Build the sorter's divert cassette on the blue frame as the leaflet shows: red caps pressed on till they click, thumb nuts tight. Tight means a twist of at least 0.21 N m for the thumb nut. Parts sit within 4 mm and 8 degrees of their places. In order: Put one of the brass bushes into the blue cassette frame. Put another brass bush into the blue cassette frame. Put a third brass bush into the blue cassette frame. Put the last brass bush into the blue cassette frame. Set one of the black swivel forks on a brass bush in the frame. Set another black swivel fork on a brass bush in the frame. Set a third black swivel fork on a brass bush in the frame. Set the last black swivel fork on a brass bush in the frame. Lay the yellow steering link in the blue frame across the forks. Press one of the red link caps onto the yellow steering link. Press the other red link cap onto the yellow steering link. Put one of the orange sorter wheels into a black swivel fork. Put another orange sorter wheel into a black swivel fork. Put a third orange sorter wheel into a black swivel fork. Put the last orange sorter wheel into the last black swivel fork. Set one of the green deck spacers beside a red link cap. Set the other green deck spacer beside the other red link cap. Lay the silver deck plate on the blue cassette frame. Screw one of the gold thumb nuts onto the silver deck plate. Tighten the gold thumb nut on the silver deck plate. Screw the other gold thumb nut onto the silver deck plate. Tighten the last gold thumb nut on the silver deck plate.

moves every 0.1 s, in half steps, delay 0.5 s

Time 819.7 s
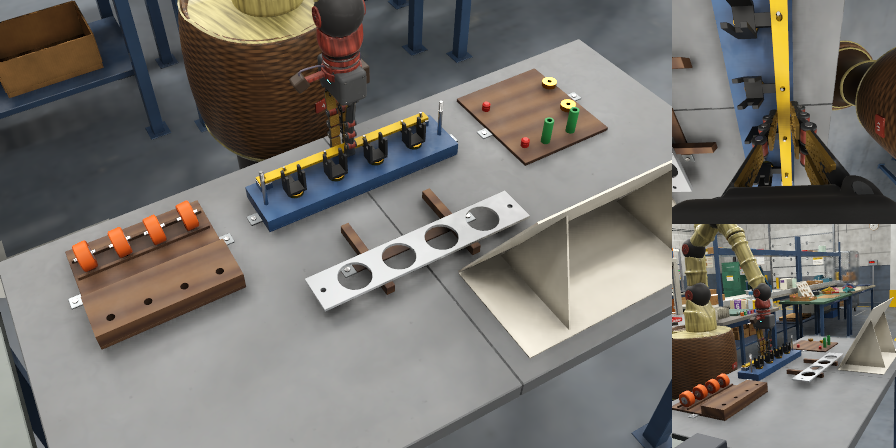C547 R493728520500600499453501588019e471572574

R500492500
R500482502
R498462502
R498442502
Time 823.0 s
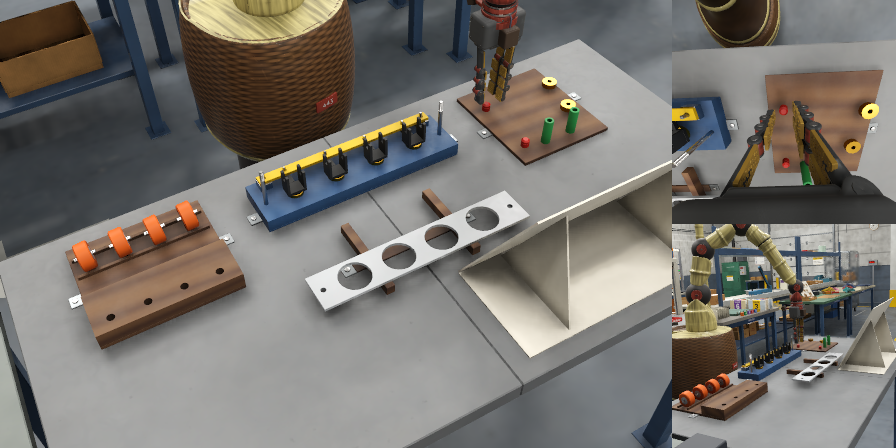C547 R565729555500600499588500547028e506578588

hold
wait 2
R498502500
R496508501
R496518501
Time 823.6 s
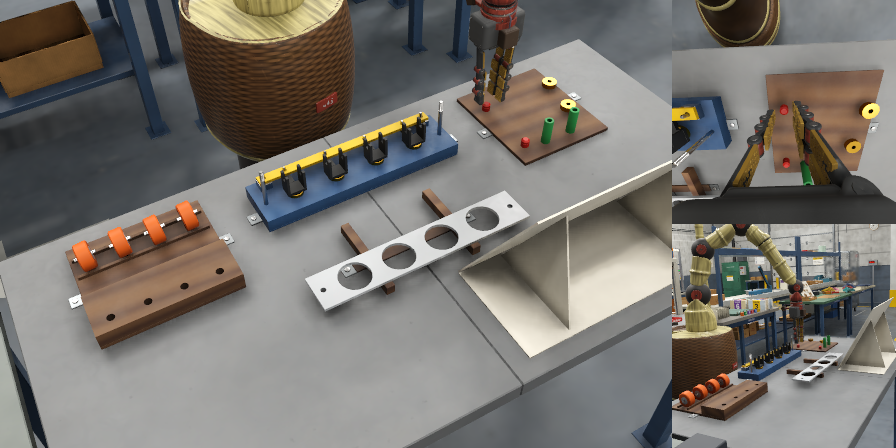C547 R565729555500600499588500547028e506578587

R498522500
R498520500
R498510500
R498502500
hold
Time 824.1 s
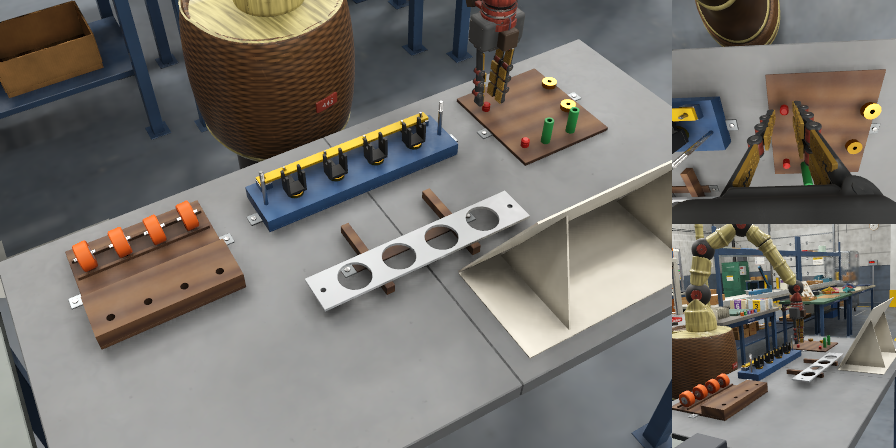C547 R565731555500600499588500547028e507580587

hold
R498498500500500500478
hold
hold
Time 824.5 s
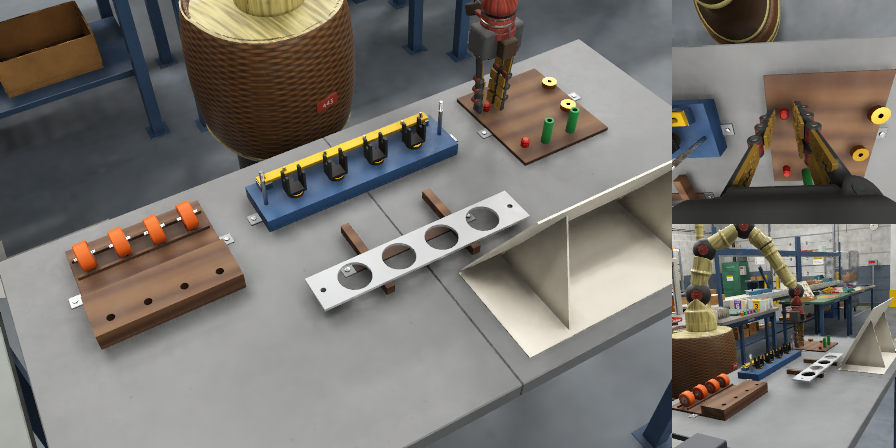C547 R565735555500600499588500547028e509581586

hold
R496496501
hold
hold
hold
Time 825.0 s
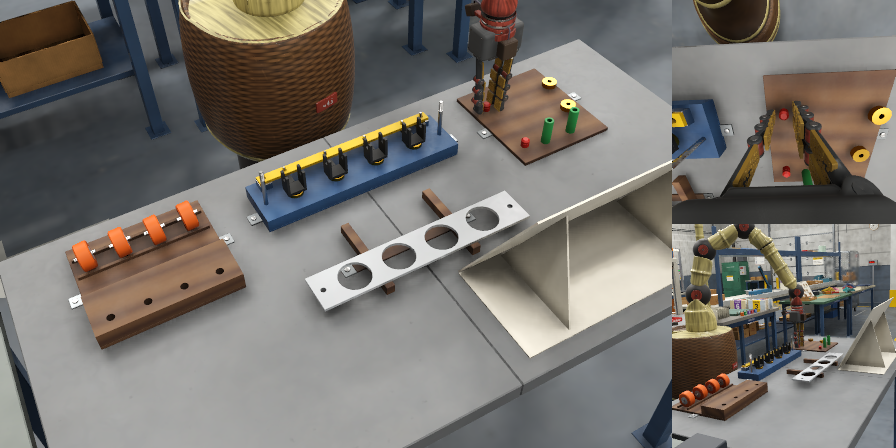C547 R565735555500600499588500547027e509582586

R496490499
R496480499
R485468494
R468458487
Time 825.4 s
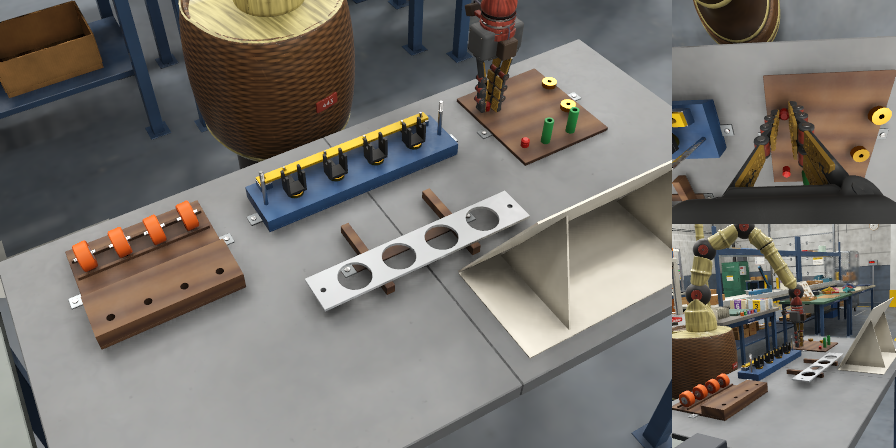C547 R565735555500600499588500547015e509582586

R444452476
R422454467
R409456461
R405456458
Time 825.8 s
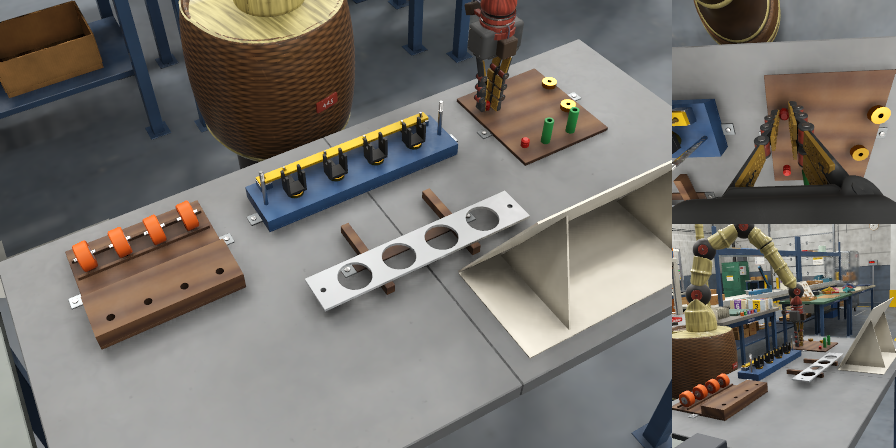C547 R565733555500600499588500547014e507580586

R409460461
R420470466
R435484471
R448500478
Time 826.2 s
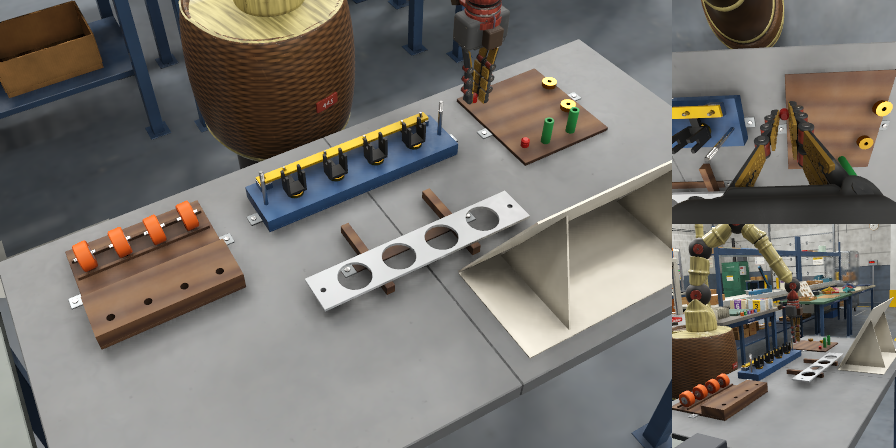C547 R553724549501600500588500547014e495573587

R465510485
R481516495
R494512499
hold
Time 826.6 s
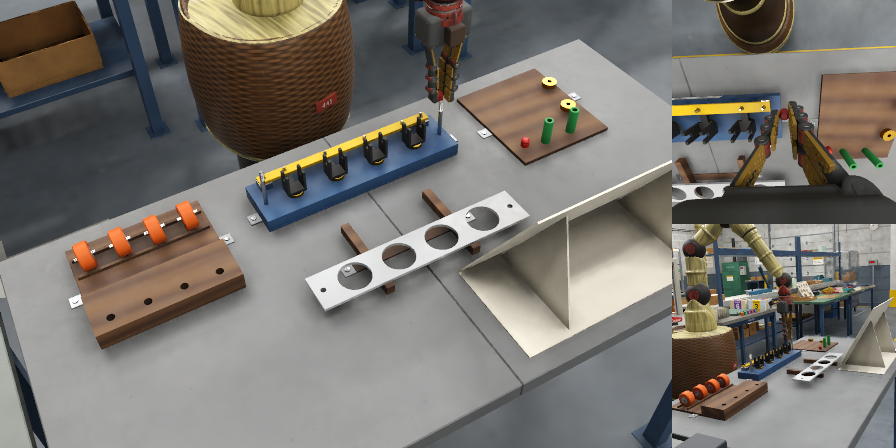C547 R536717542501600500588499547014e484568588

hold
hold
hold
R498504500
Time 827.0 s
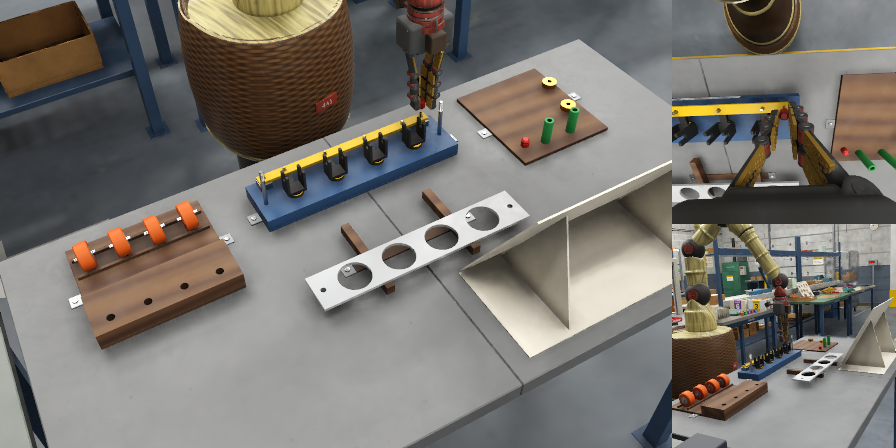C547 R530719539500600500588500547014e483568586

R498514500
R498520502
R498520500
R496516501
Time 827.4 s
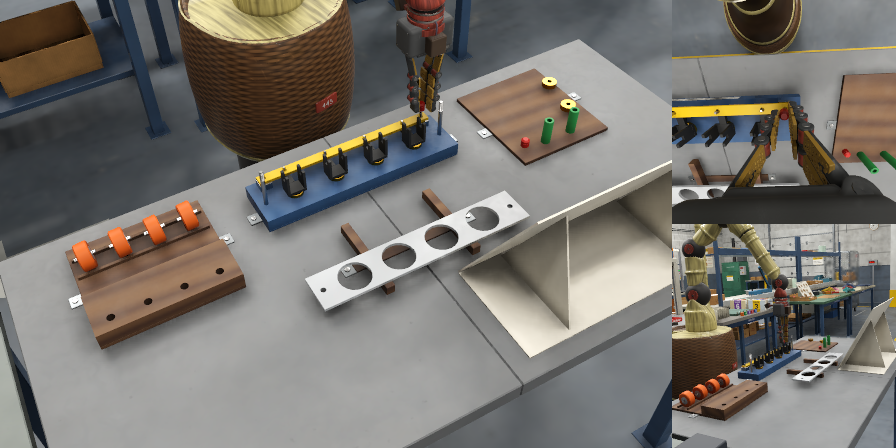C547 R530720539500600499588501547014e484569586

R496510501
R496506501
hold
R496502501
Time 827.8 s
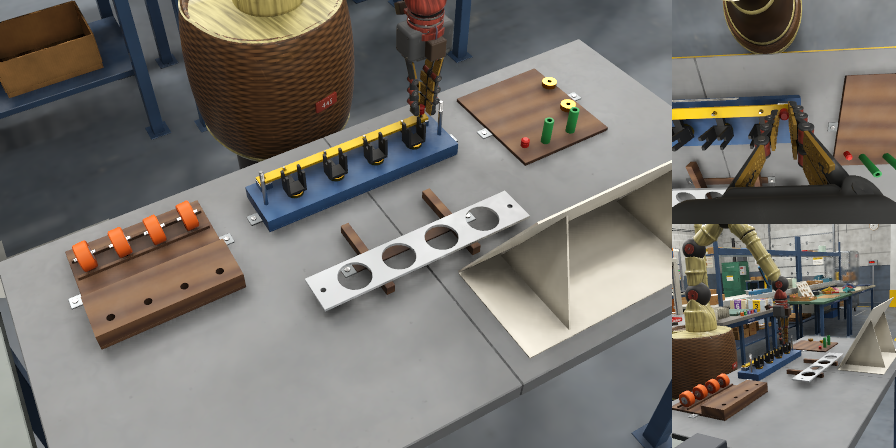C547 R530723539499600499588501547014e485570584

R496498501
R496494501
R496490501
hold
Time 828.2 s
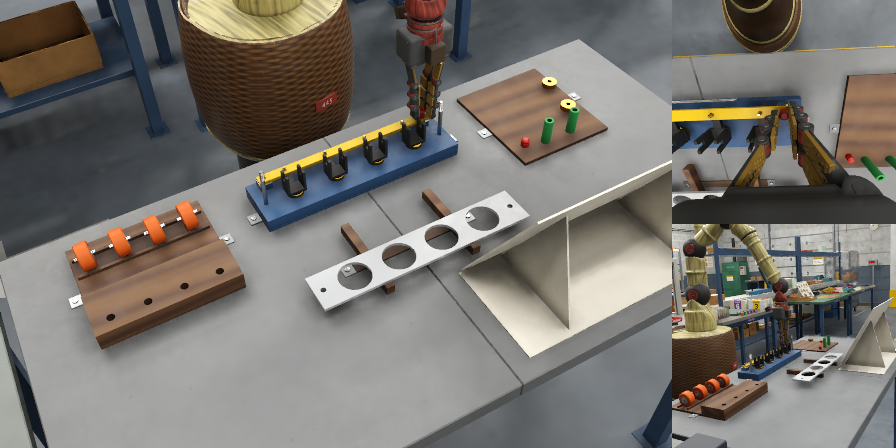C547 R530725539500600499588501547014e486571583

hold
R496488501500500500520
hold
hold
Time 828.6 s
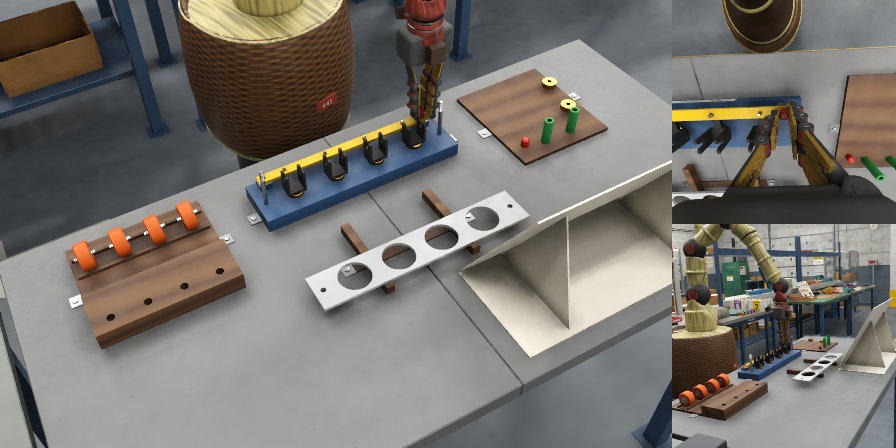C547 R530725539500600499588501547014e486571584

hold
hold
R498500500
hold
hold
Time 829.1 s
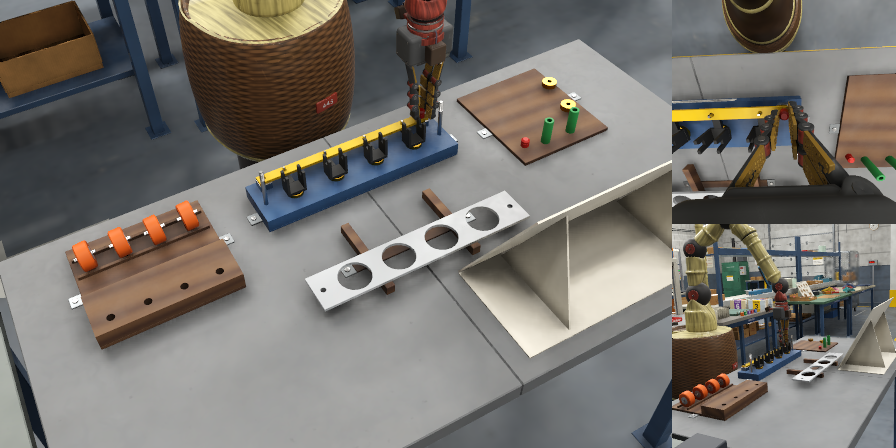C547 R530725539500600499588501547015e485571584

R498492500
R496480503
R502460500500496498500
R514438496500490500500
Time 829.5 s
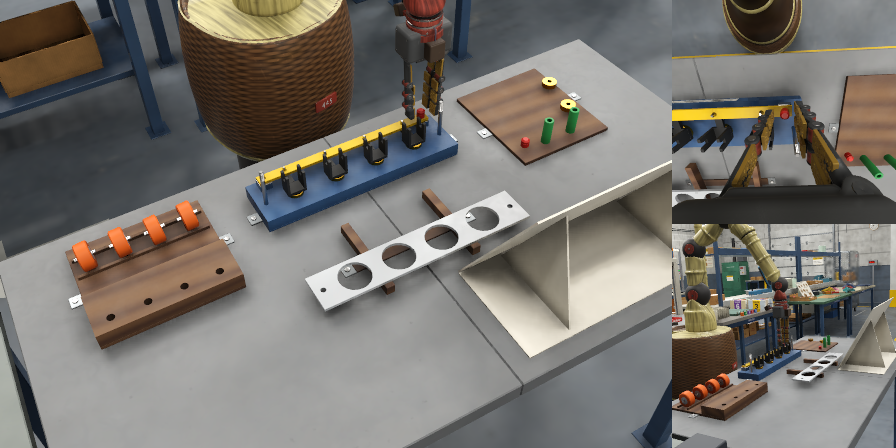C547 R530723539500600499588501547034e486570584

R533424491500480500500
R556426485500466500500
R578446480502452500500
R589474476502444500500
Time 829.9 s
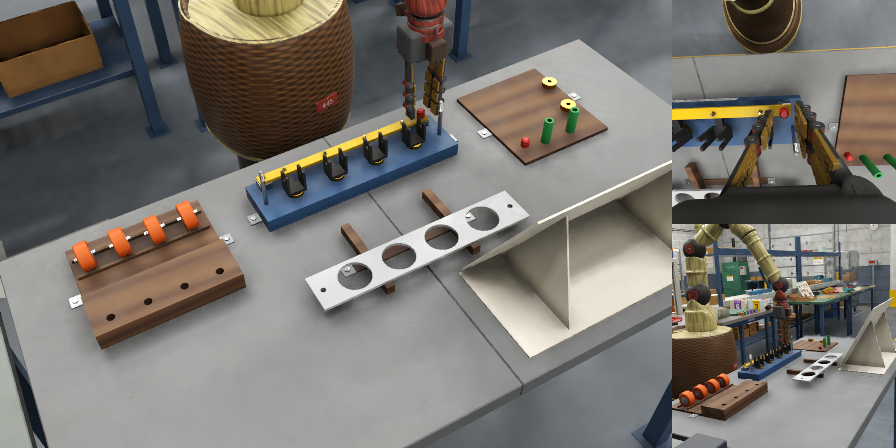C547 R530721539500600499588501547034e484569586

R595504475500442500500
R597528475500440500500
R595544475500440500500
R595550475500440498500
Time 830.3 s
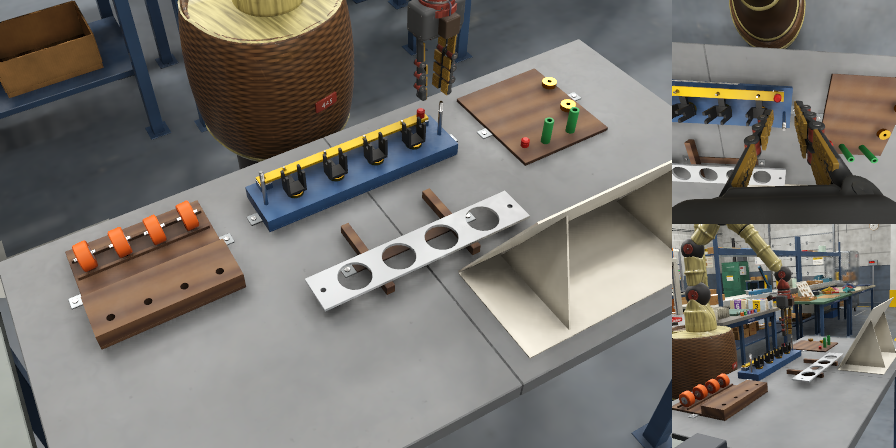C547 R539708537500600499578501562034e484566589

R587550477499444496500
R578548480499450496500
R556548483500462498500
R535548491500476498500
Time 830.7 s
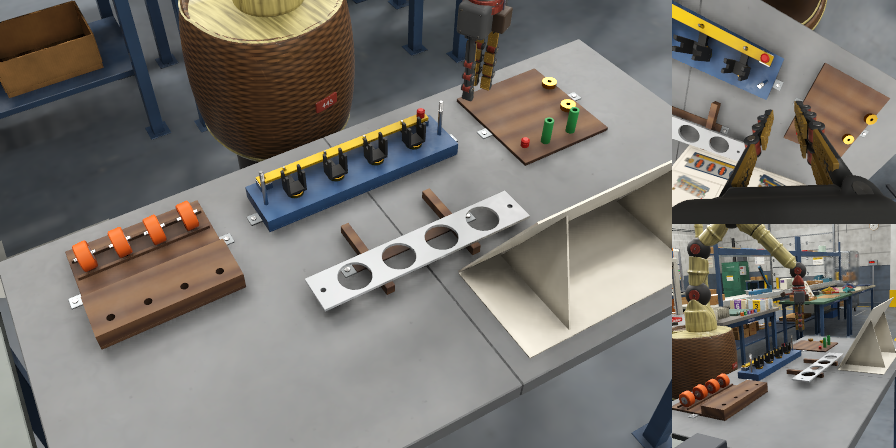C547 R559710532499600500547501588034e498574581

R514542496497488496500
R502528500497496496500
R498514500
hold
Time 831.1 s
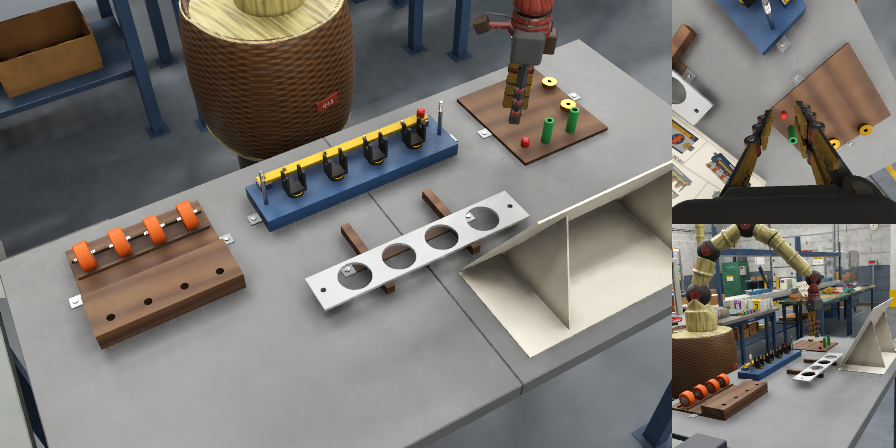C547 R577720528499600500511500599034e512585575

hold
hold
hold
R496502501500500500494
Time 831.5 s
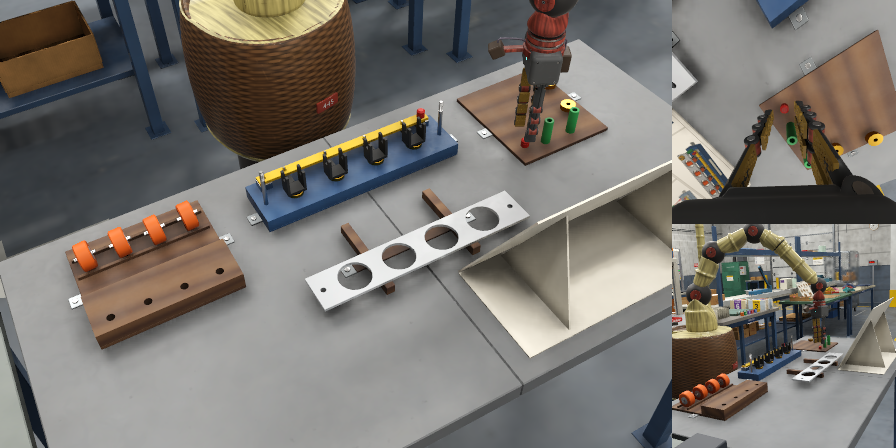C547 R580728527500600499503501600034e515588573

R496510501
R496520501
R498522498
R496518499
R496510501
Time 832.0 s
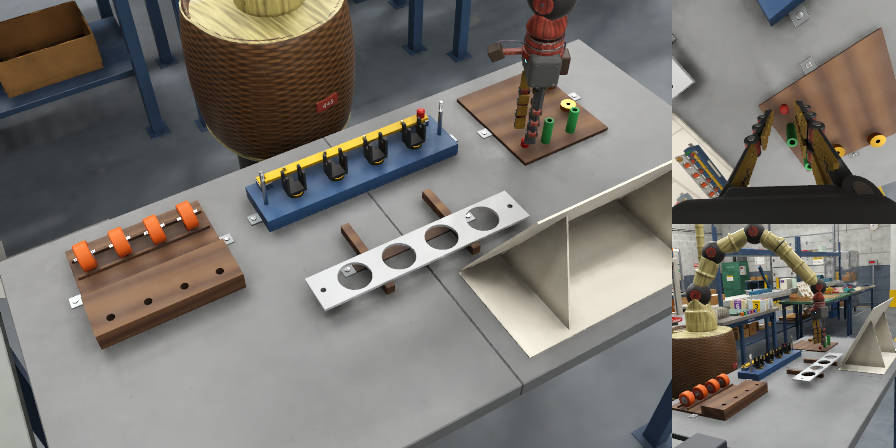C547 R580729527500600499503501600034e515589573

R498504500
hold
R498496500
hold
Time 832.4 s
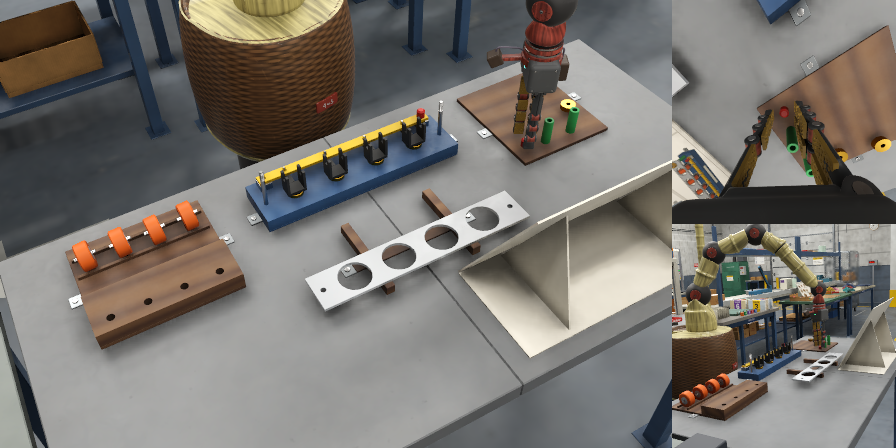C547 R580733527500600499503501600029e517592571

hold
hold
R496498501500500500478
hold
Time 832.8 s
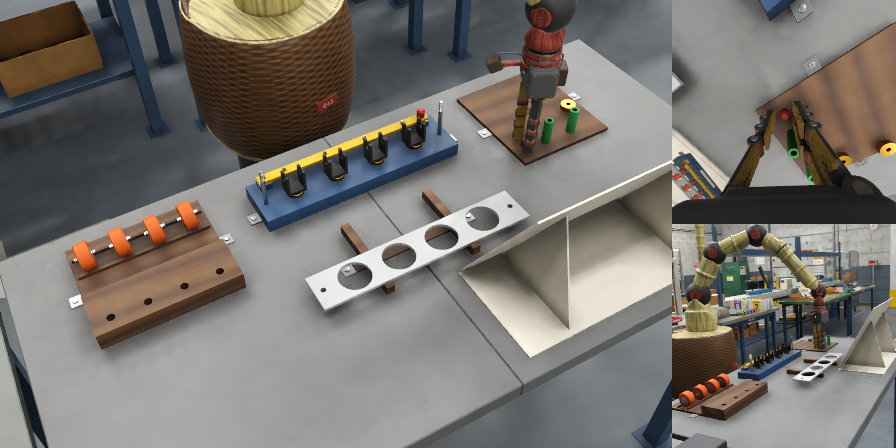C547 R580735527500600499503501600028e517592571

hold
R498496500
hold
hold
hold
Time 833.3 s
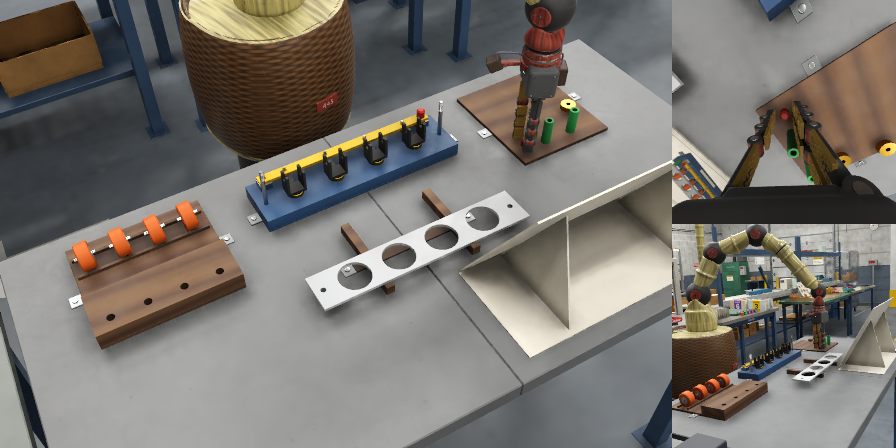C547 R580735527500600499503501600028e517592571

hold
hold
hold
R498494500
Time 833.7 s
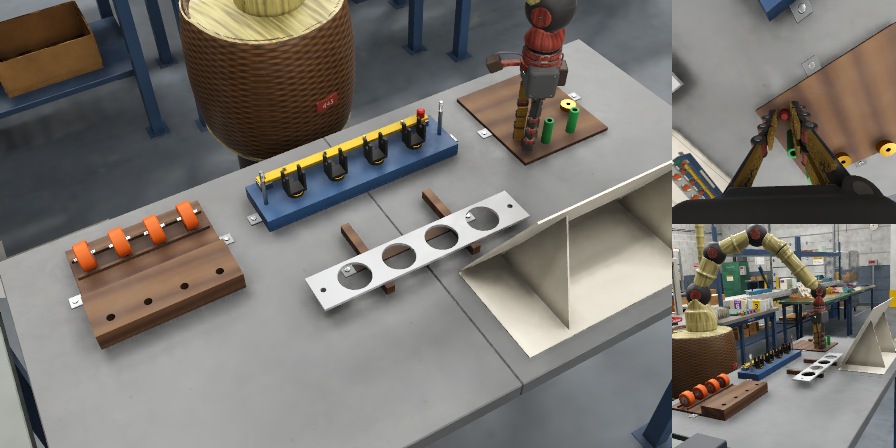C547 R580735527500600499503501600017e517592571

R498484500
R496470501
R494444501
R488424500500502500500
R467416493502508500500
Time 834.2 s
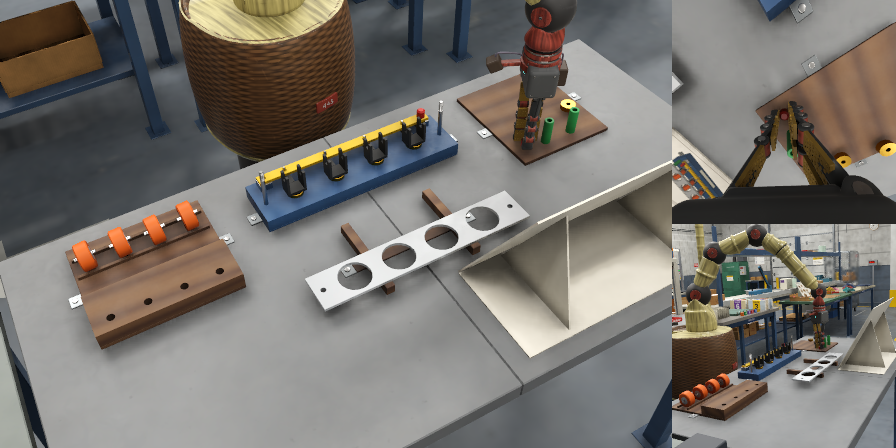C547 R580735527500600499503501600014e517592571

R437426487502514500500
R412450481502520500500
R396474479500524502500
R385490477500528502500
